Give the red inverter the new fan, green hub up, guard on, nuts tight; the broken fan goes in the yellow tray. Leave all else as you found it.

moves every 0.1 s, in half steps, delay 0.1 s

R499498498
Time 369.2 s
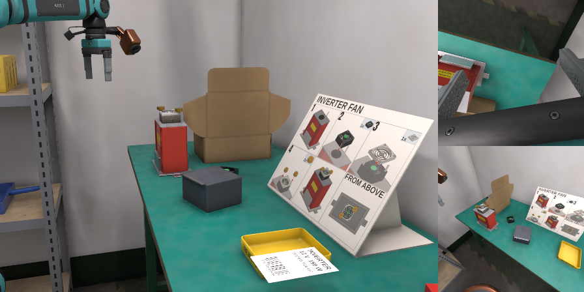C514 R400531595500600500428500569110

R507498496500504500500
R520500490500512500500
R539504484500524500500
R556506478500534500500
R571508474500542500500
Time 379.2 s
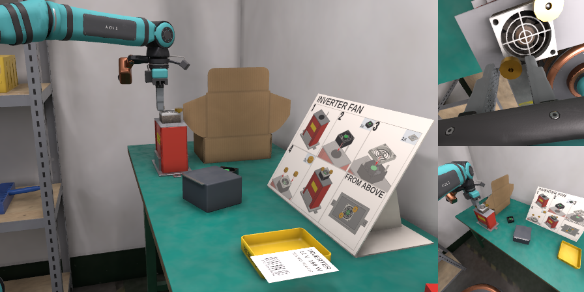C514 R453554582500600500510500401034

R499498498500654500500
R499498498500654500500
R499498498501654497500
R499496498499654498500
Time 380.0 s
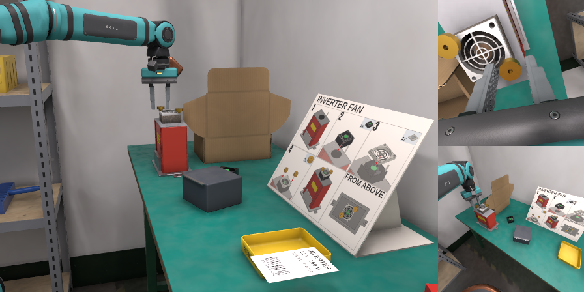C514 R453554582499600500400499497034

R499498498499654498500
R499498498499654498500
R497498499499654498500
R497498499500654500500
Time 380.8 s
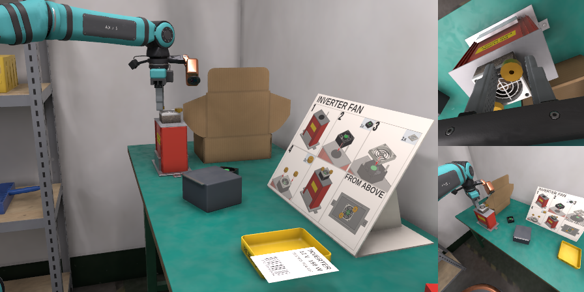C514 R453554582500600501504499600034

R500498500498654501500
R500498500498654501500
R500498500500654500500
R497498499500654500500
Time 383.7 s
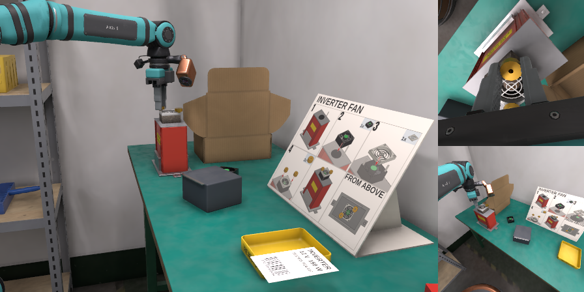C514 R453554582500600499518501598023

R497496499502346499500
R497496499503346501500
R497496499503346501500
R497496499503344501500
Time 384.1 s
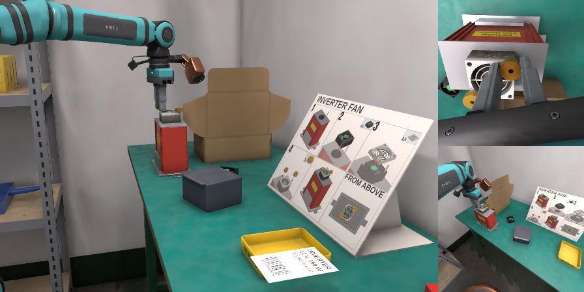C514 R453554582500600499440501580023

R497496499503346501500
R497496499501346502500
R497496499501346502500
R497496499501346502500
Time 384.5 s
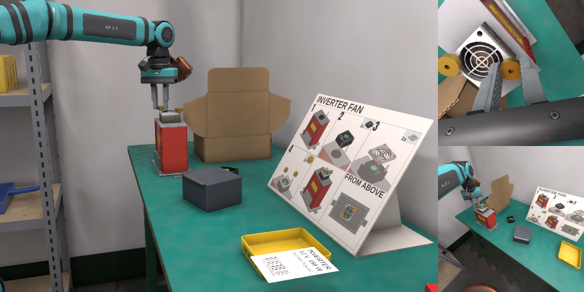C514 R453554582500600500401500510023

R497496499501346502500
R497496499500346500500
R497496499500346500500
R497496499500346500500
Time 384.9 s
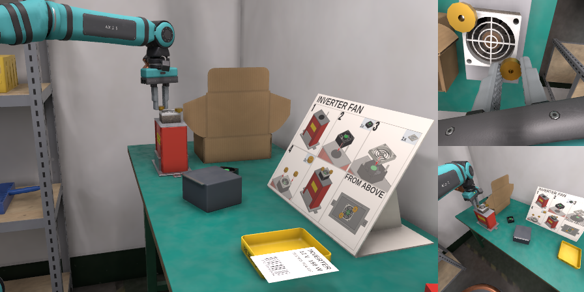C514 R453553582500600500425501434023

R497496499500346500500
R497496499498346501500
R497496499498346501500
R497496499498354501500
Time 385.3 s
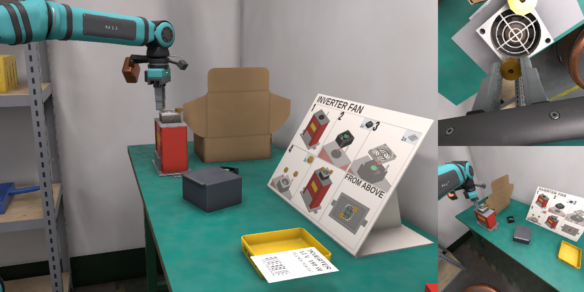C514 R453553582500600501497501400023

R497496499498392501500
R497496499498436501500
hold
R497496499500490500500
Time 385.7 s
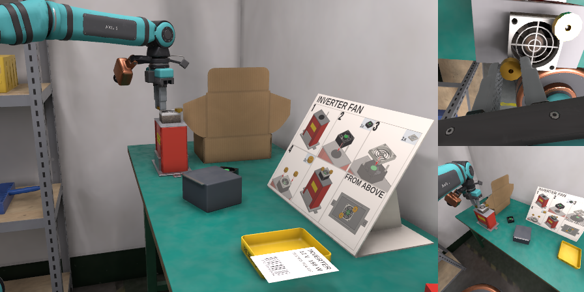C514 R453553582500600500558500418023

hold
hold
hold
R497496499500546500511
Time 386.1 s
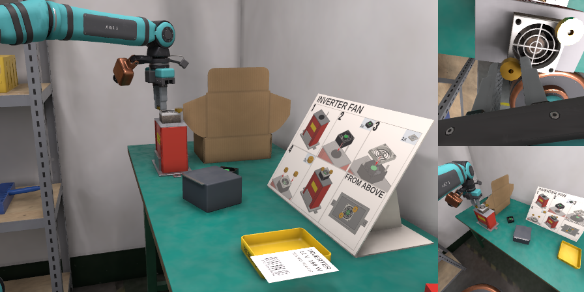C514 R453553582500600500562500421023

R497496499500592500500
R497496499500632500500
R497498499500648500500
R499498498500652500500
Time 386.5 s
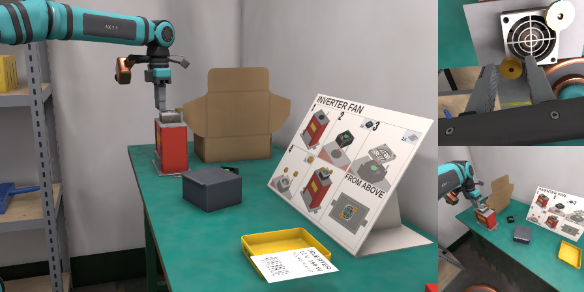C514 R453553582500600500531500405034

R499498498500654500500
R499498498500654500500
R499498498500654500500
R497498499500654500500
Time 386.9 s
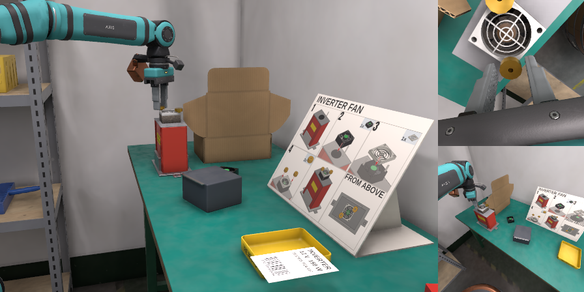C514 R453553582500600500451499413034

R497496499502654499500
R497496499501654497500
R499496496499654498500
R499498498499654498500
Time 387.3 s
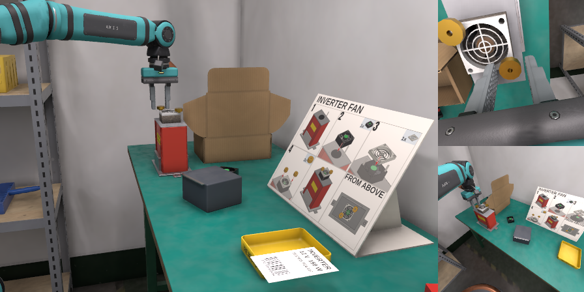C514 R453553582499600500403499476034

R499498498500654500500
R497498499500654500500
R497498499500654500500
R497498499500654500500
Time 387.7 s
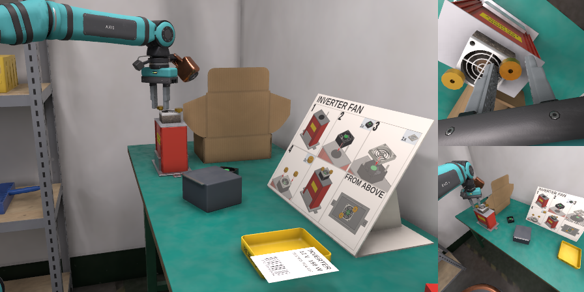C514 R453553582499600500417499555034

R499498498499654498500
R499498498499654498500
R499498498498654501500
R499498498498654501500
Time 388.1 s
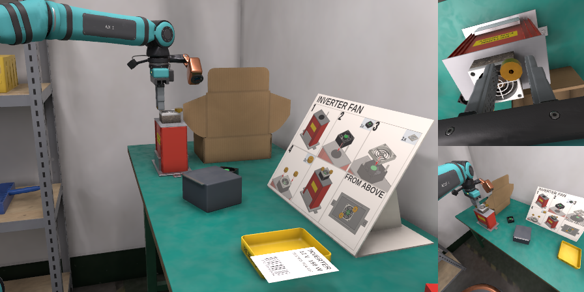C514 R453553582500600500484500599034

R499498498500654500500
R499498498500654500500
R497498499500654500500
R497498499500654500500
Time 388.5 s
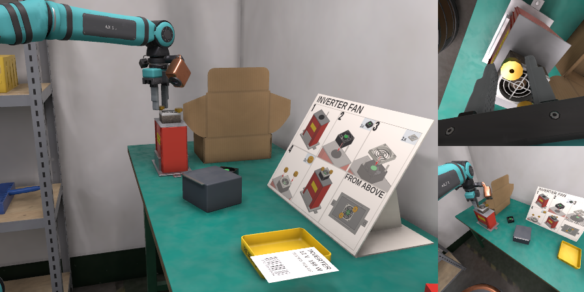C514 R453553581500600500561500579034

R498498501499654503500
R499498498501652502500
R499498498501646502500
R499498498500608500500
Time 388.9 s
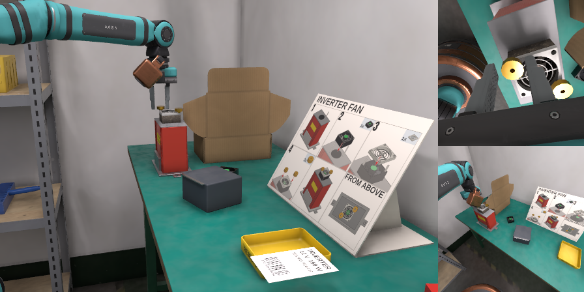C514 R453553582500600500600500509034

hold
hold
hold
hold
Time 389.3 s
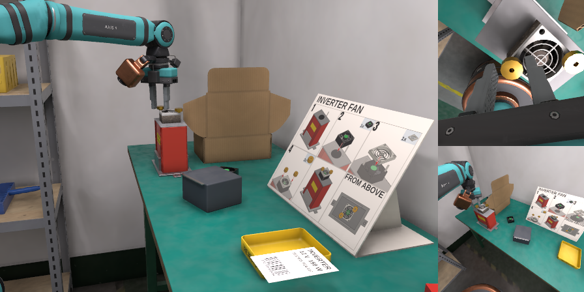C514 R453553582500600500593500463034

hold
R499496498500500500485
hold
hold
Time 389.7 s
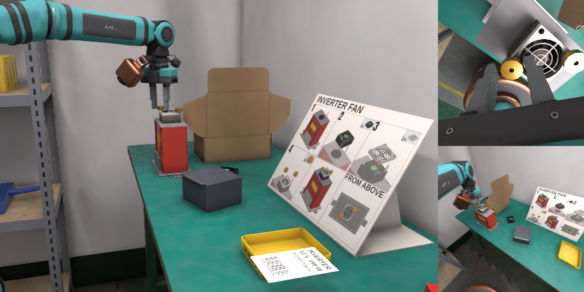C514 R453553581500600500593500462025

hold
R497498499500494500500
R497498499500456500494
R497496499500410500500
R497496499500372500500
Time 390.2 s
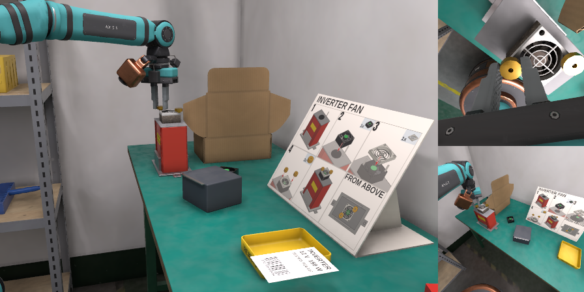C514 R453553581500600500596500472024

R497496499500354500500
R497496499500348500500
R496496499500346500500
R496496499500346500500
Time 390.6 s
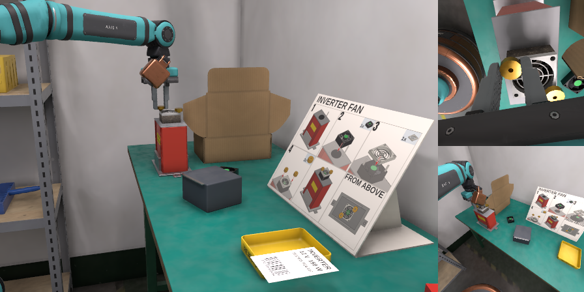C514 R453553581500600500594500535024

R496496499500346500500
R496496499500346500500
R497496499500344500500
R497496499500344500500
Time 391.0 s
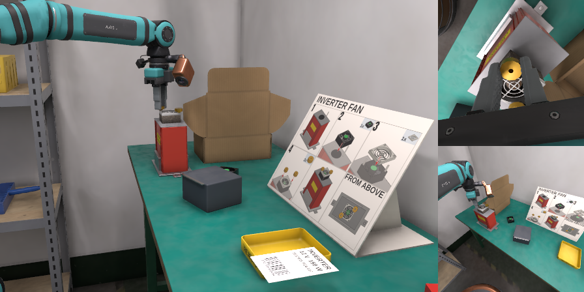C514 R453553582500600500529500596023

R497496499500344500500
R497496499500344500500
R497496499500344500500
R497496499500344500500
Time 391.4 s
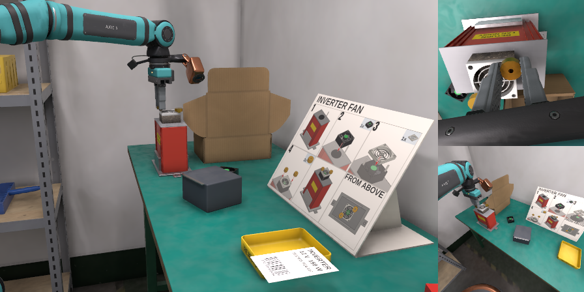C514 R453553582500600500449500586023

R497496499501346502500
R497496499501346502500
R497496499501346502500
R497496499501346502500
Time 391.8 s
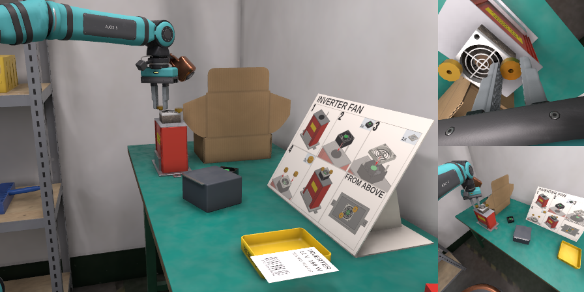C514 R453553582500600500402500521023

R497496499501346502500
R497496499501346502500
R497496499500346500500
R497496499500346500500
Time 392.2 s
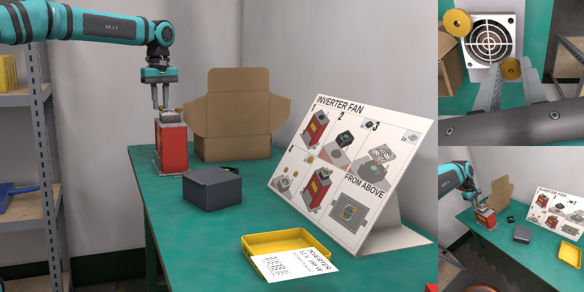C514 R453553582500600500418500442023

R497496499500346500500
R497496499500346500500
R497496499500346500500
R497496499500346500500
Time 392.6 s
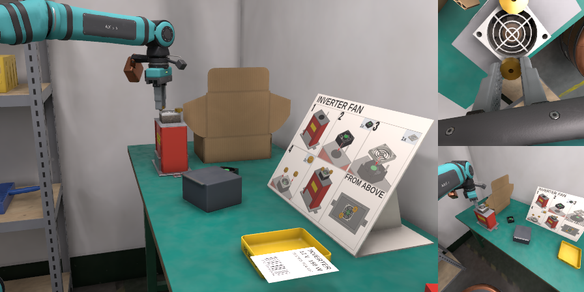C514 R453553582500600500487500401023

R497496499500354500500
R497496499500392500500
hold
hold
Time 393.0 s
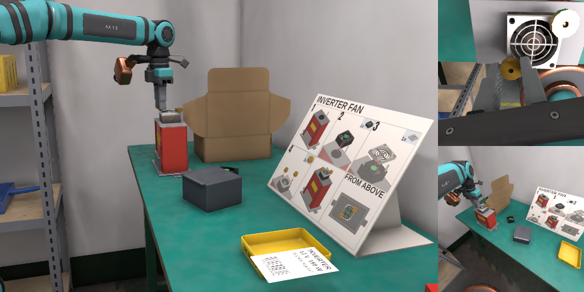C514 R453553582500600500555500416023

hold
hold
hold
R497496499500546500511
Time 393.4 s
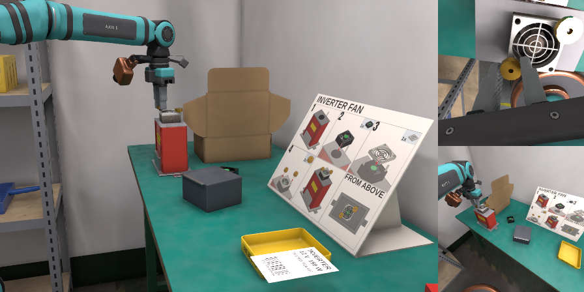C514 R453553582500600500560500420023

R497496499500592500500
R497496499500630500500
R497498499500646500500
R499498498500652500500
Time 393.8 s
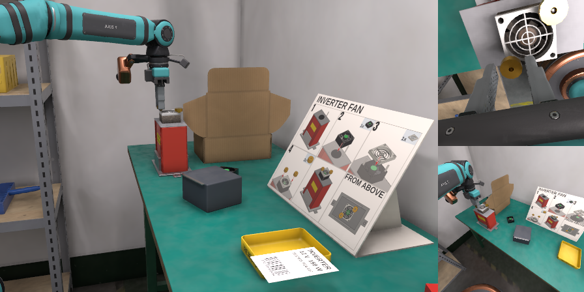C514 R453553582500600500520500402034

R499498498500654500500
R499498498500654500500
R499498498500654500500
R497498499502654499500
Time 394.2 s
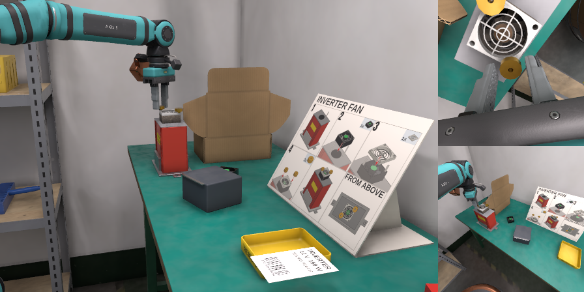C514 R453553582500600499442500419034

R497496497502654499500
R497496497502654499500
R499496498500654500500
R499498498500654500500
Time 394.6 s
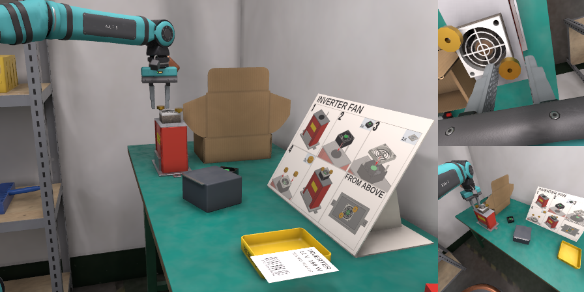C514 R453553582500600500401500487034

R499498498500654500500
R497498499499654498500
R497498499499654498500
R499498498499654498500
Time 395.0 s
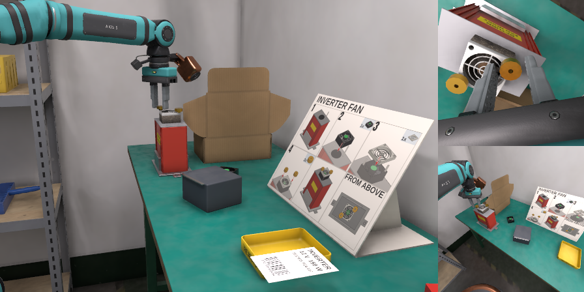C514 R453553581500600500423500564034

R499498498500654500500
R499498498500654500500
R497498499500654500500
R498498501498654501500
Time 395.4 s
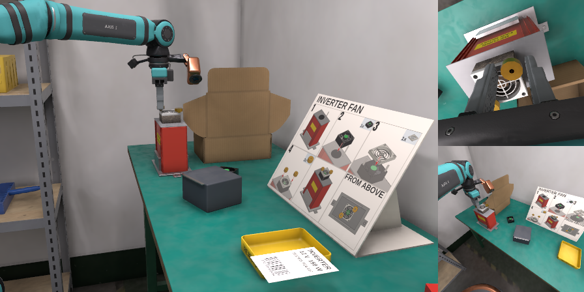C514 R453553581500600501495499600034

R498498501498654501500
R500498500498654501500
R499498498500654500500
R499496498500652500500
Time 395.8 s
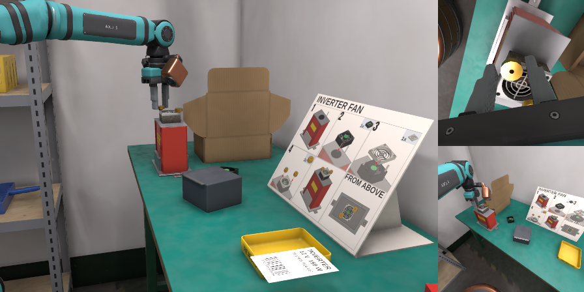C514 R453553582500600500570500572034

R499496498500652500500
R499498498500654500500
R499498498500646500500
R497498499501608502500
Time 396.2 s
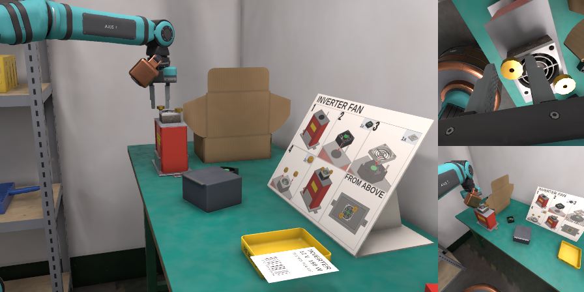C514 R453553582500600500600500498034

R497498499501564502500
R499498498
R499498498
hold
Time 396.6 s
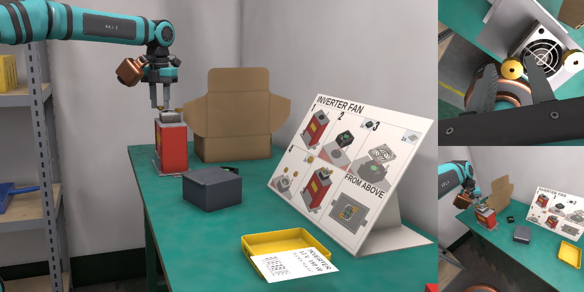C514 R453553582500600500592500462034

hold
R499498498500500500485
hold
hold
hold
